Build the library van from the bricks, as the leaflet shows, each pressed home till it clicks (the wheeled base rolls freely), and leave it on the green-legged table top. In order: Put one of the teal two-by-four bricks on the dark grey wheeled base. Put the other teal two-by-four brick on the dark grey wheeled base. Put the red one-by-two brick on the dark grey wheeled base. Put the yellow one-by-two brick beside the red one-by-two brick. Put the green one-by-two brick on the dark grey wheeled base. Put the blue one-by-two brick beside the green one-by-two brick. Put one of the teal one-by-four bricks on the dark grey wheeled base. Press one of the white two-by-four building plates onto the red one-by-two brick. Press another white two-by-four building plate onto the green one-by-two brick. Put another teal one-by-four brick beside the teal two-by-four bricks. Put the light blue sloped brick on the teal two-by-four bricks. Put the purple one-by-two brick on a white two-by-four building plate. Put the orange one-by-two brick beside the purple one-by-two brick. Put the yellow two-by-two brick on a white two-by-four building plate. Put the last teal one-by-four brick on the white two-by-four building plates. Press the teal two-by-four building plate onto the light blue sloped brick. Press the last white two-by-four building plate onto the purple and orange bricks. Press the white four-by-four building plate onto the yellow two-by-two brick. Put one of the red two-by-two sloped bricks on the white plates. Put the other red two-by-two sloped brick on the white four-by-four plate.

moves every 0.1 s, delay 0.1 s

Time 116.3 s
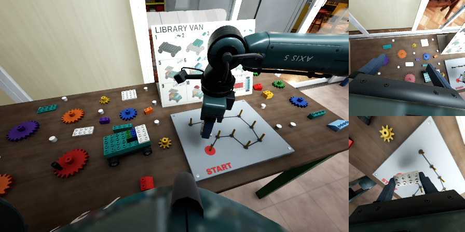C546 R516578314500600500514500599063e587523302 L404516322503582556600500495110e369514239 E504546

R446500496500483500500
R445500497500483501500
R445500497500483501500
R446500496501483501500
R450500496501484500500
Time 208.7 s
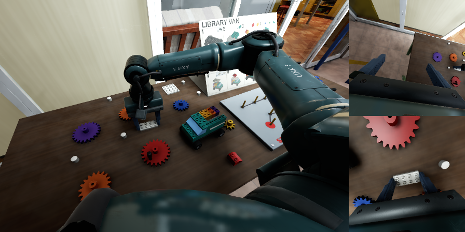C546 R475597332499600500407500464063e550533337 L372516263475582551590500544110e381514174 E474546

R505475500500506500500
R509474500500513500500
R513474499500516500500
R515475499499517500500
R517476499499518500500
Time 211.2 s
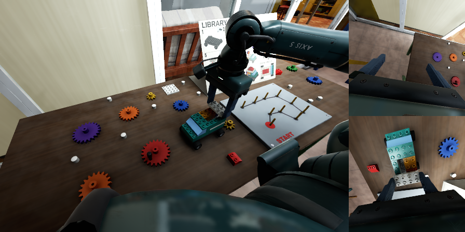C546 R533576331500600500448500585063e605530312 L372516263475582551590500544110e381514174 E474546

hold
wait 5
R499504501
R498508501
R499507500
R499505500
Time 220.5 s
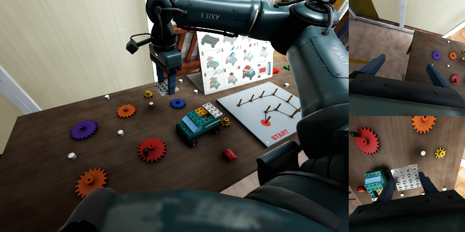C546 R492569349500600499448501585063e567520332 L372516263475583550590500544110e383514172 E474546

B449476500
R500500500 B451477500
B458481500
B469486500
B484492500
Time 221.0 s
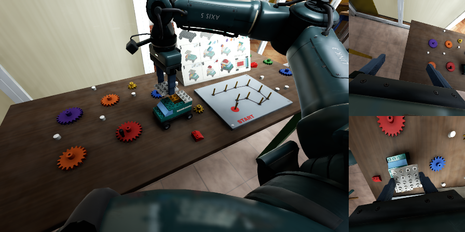C546 R491569349500600500448500585063e566520333 L372516263475582551590500544110e382514173 E474546

hold
hold
hold
hold
hold
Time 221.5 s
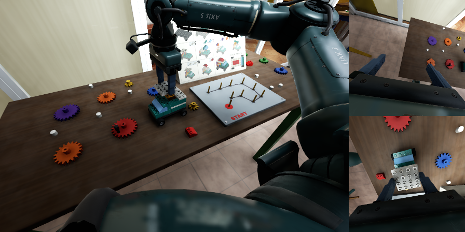C546 R491569349500600500448500585063e565520334 L372516263475582551590500544110e381514174 E474546

hold
R501504499
R501508498
R501510499
R500510500
R500507500
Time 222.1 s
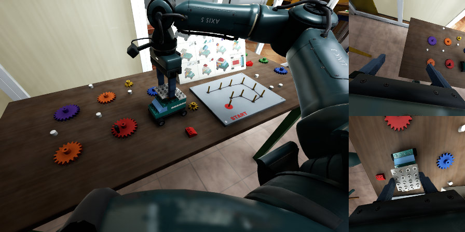C546 R492572349500600500448500585063e565522334 L372516263475582551590500544110e381514174 E474546

R500504500
R500502500
hold
hold
hold
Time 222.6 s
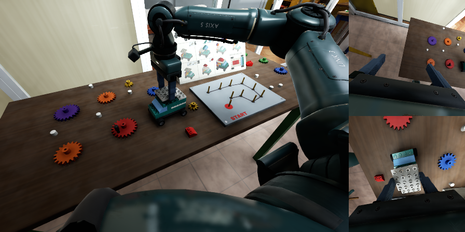C546 R492574349500600500448500585063e565522334 L372516263475582551590500544110e381514174 E474546

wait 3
R500506501
R500512502
R500511501
R500506500
hold
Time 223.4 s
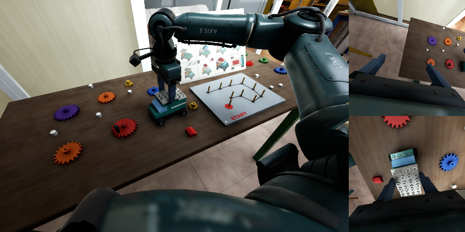C546 R492578349500600500448500585063e565524334 L372516263475582551590500544110e381514174 E474546

R501501501
R501501501
R500502500
R500502499
R501501498
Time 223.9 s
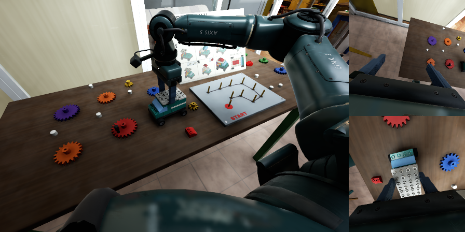C546 R492578349500600500448500585063e566524334 L372516263475582551590500544110e381514174 E474546

R501502499
R500503499
R500507500500500500500
R500511500
R501512500
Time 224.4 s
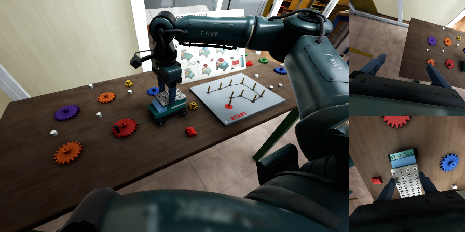C546 R492579349499600500448499585063e566525335 L372516263475582551590500544110e381514174 E474546

hold
R502508501
R502505501
R501504500
hold
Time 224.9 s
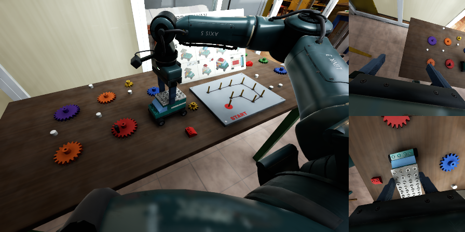C546 R492579349499600500448499585063e566525334 L372516263475582551590500544110e381514174 E474546

hold
hold
hold
R501504500500500499510
R501504500500500499506
hold
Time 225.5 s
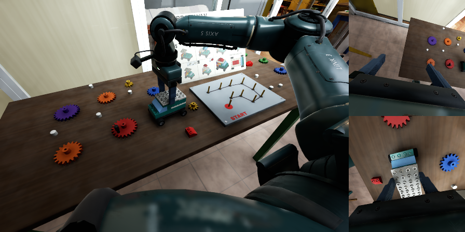C546 R492579349499600500448500585071e566525334 L372516263475582551590500544110e381514174 E474546

hold
R500495500
R500488500
R498486500
R496492499
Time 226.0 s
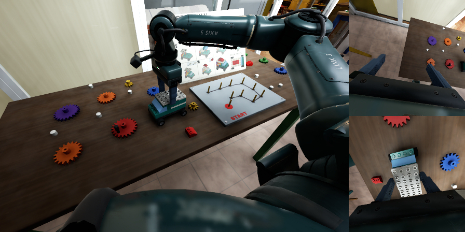C546 R492576349500600500448500585069e566524334 L372516263475582551590500544110e381514174 E474546

R496498498
hold
hold
R499500500499500500468
hold
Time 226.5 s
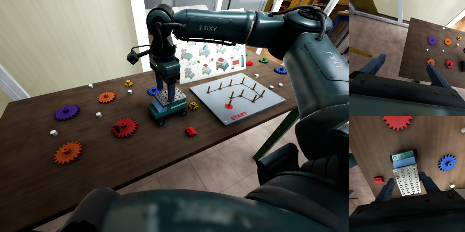C546 R491575348500600500448500585069e565523334 L372516263475582551590500544110e381514174 E474546

hold
hold
hold
hold
hold
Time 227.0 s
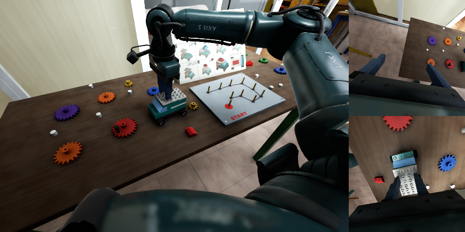C546 R490575348500600499448500585037e564523334 L372516263475582551590500544110e381514174 E474546

R500503500
R500506500
R501511500
R501516500
R501523501
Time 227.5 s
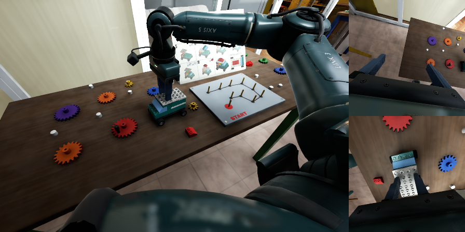C546 R490576349499600500447499585037e565524335 L372516263475582551590500544110e381514175 E474546

R501528501
R502527501
hold
hold
R502526501500500499500
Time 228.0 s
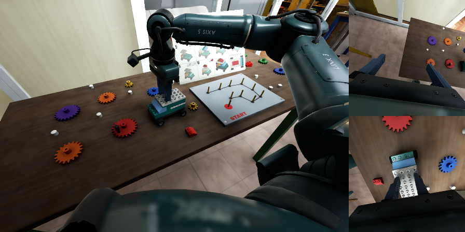C546 R490577349499600500447500585037e564525336 L372516263475582551590500544110e381514175 E474546

R502518501
R503508501e502498499
R502500501
R501493500
R500491500
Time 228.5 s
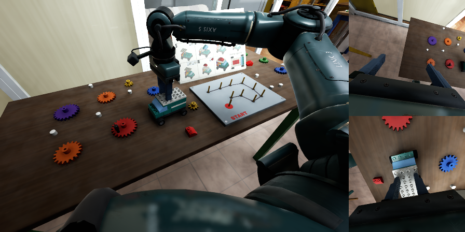C546 R491575348500600500447500585037e565523334 L372516263475583551590500544110e381513174 E474546

R500493500
hold
hold
hold
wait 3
R511499488500501500504
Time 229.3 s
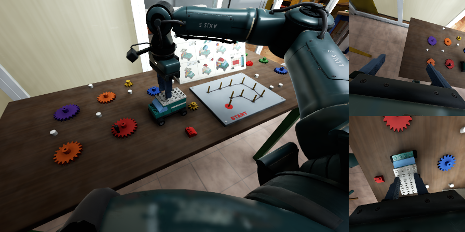C546 R491574348500600500447500585037e565522334 L372516263475582551590500544110e381513174 E474546

R522497476500502500500
R528497469500503500500
R530500467500504500500
R530507466500504500500
R529513468500504500500
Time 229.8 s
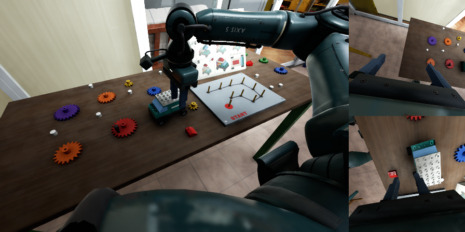C546 R505574333499600501452499588041e581524329 L372516263475582551590500544110e381514174 E474546

R523521475500503499500e523507490
R515527483499503499500e515509494
R508525490e508508497
R505519495500501500500
R502511499
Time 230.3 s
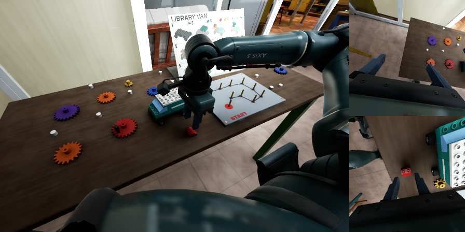C546 R513586324500600500456500590041e588528326 L372516263475582551590500544110e381514174 E474546

R500506500
hold
R500501500
hold
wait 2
R500509500
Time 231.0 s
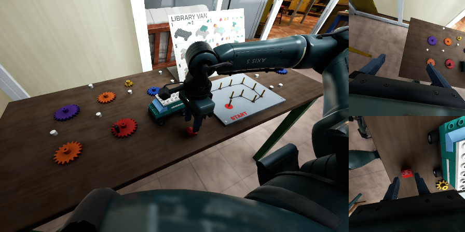C546 R513587324500600500456500590041e588529326 L372516263475582551590500544110e381514174 E474546

R500519500499500500500
R500521500
R500517500
R500511500
R500506500
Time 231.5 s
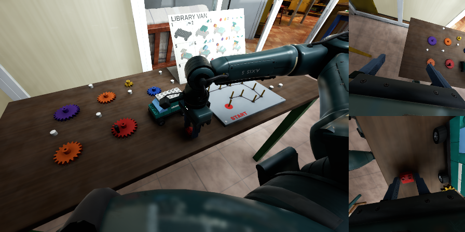C546 R513596324500600499456500590041e588532327 L372516263475582551590500544110e381514174 E474546

hold
hold
R500500500500500500479
hold
hold
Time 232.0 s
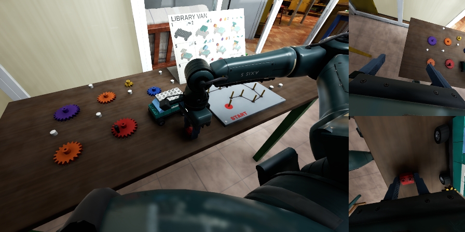C546 R513597324500600499456500590032e588532327 L372516263475582551590500544110e381514174 E474546

hold
hold
hold
R500491500
R500480501500499500500
R497469505
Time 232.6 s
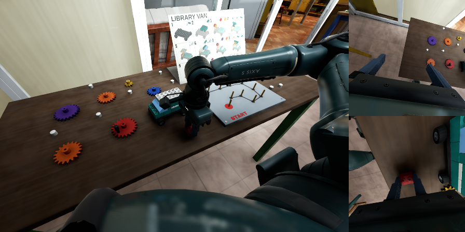C546 R513593324500600500456500590031e588531326 L372516263475582551590500544110e381514174 E474546

R494463510500498500500
R491459517500497500500e489482503
R488460524500497499500e486481505
R484469532500497500500e480485507
R480480538500496500500
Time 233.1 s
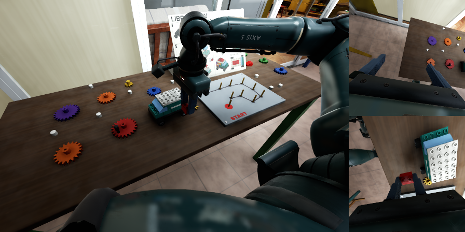C546 R507573335500600499452500588031e582523328 L372516263475582551590500544110e381514174 E474546

R480491539501496500500
R482499536501497500500
R486504529
R490505520
R495505510
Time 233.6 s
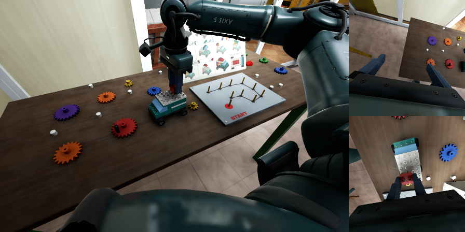C546 R498571352500600500448500585031e571522333 L372516263475582551590500544110e381514174 E474546

R498504503
R500503500
R500501500500499500500
hold
hold
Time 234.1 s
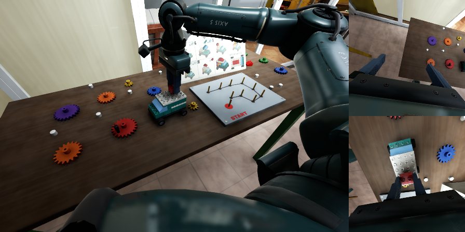C546 R498572353500600500447500585031e570523333 L372516263475582551590500544110e381514174 E474546

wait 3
R500504500
R500507501
R500507501
R500504500
R501502499
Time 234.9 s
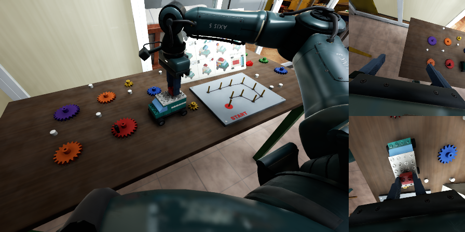C546 R498575353500600500447500585031e570524333 L372516263475582551590500544110e381514174 E474546

R502501498
R501502499
R500503500
R500508500499500500500
R500512500
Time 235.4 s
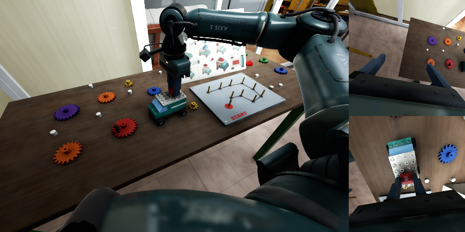C546 R498576353499600500447499585031e571524333 L372516263475582551590500544110e381514174 E474546

R500512501
R501509501
R501505501
R501501501
R500500500
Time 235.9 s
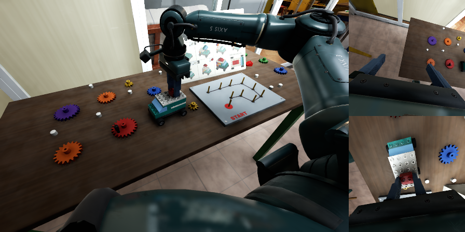C546 R498576353499600500447499585031e571524333 L372516263475582551590500544110e381514174 E474546

R500500500
hold
hold
R500500500500500500510
R500500500500500500506
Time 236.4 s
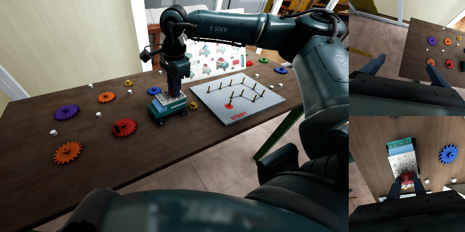C546 R498576353499600500447500585036e571524333 L372516263475582551590500544110e381513174 E474546

hold
hold
R500494500
R500483500
R507475504500502502500
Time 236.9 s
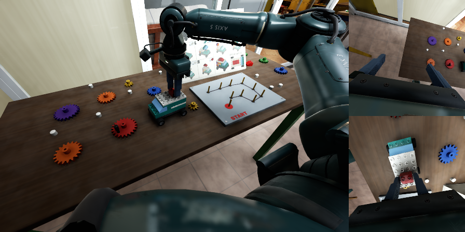C546 R498573353499600500447500585037e571523333 L372516263475582551590500544110e381514174 E474546

R519473511499504505500e519492492
R531480518499507507500e530497488
R540490523499509509500
R544497526499509510504
R546500527498509510500
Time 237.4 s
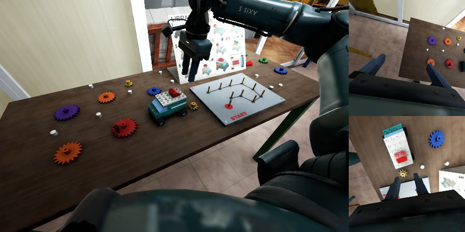C546 R515564363485599499459495591041e587524326 L372516263475582551590500544110e381514174 E474546

R546500526498509510500
R546500526497509510500
R546499527497509510500
R545500527497509510500
R545500526497509510500
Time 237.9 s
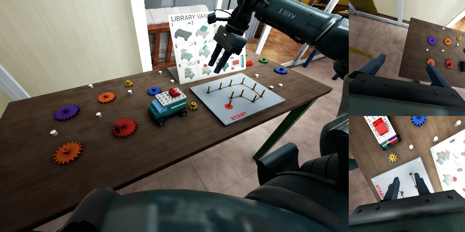C546 R540564378466594498477494597041e599530318 L372516263475582551590500544110e381514174 E474546

R546499526496509510500
R544499525496508510500e500498500
R540499523496507509500
R534499520497506507500
R525500515497505505500
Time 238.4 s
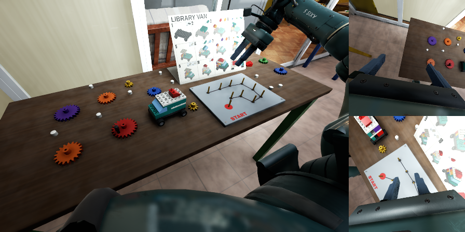C546 R562564391450586497492498600041e598531319 L372516263475582551590500544110e381514174 E474546

R515500509498503504500
R506500504
hold
R500500500
hold
B501499500
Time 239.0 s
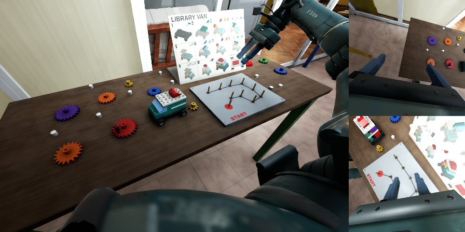C546 R566564394447585497494500600041e596530321 L372516263475582551590500544110e381514174 E474546

B503496500
B505492500
B507487500
B510482500
B512478500
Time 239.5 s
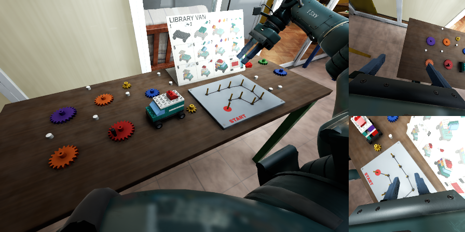C546 R566564394447585497494500600041e596530321 L372516263475582551590500544110e381514174 E474546

B514474500
B516471500
B517469500
B518467500
B519465500
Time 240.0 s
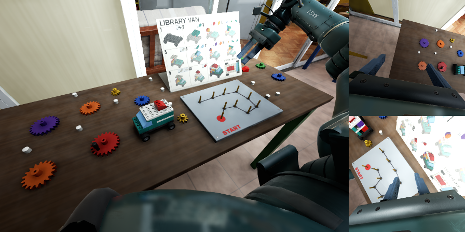C546 R566564394447585497494500600041e596530321 L372516263475582551590500544110e381514174 E474546

B520463500
B521462500
B521463500
B520464500
B519464500
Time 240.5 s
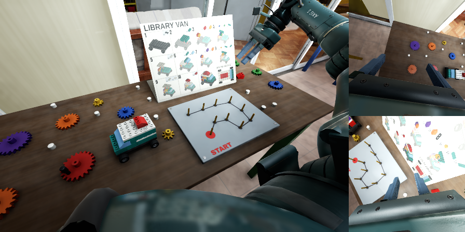C546 R566564394447585497494500600041e596530321 L372516263475582551590500544110e381514174 E474546

B519465500
B518468500
B516471500
B514474500
B512478500
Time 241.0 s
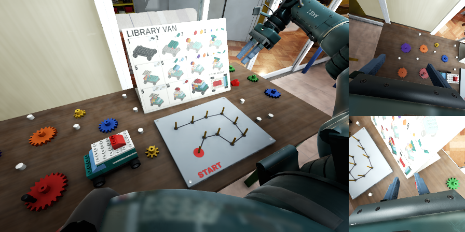C546 R566564394447585497494500600041e596530321 L372516263475582551590500544110e381514174 E474546

B510482500
B508485500
B506489500
hold
B501499500
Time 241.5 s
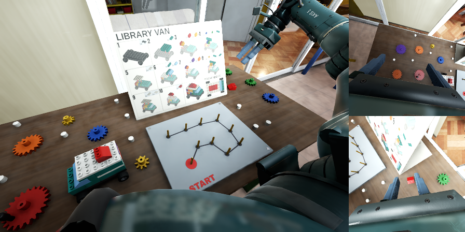C546 R566564394447585497494500600041e595530321 L372516263475583550590500544110e380514174 E474546

hold
hold
hold
hold
E501500
E515500
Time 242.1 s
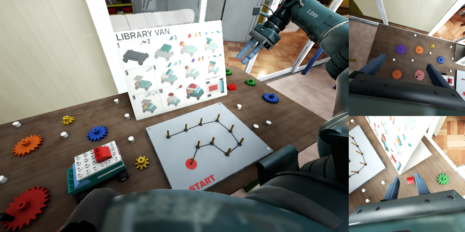C546 R566564394447585497494500600041e596530321 L372516263475582551590500544110e381514174 E474546

E539500
E560500
E562500
E544500
hold
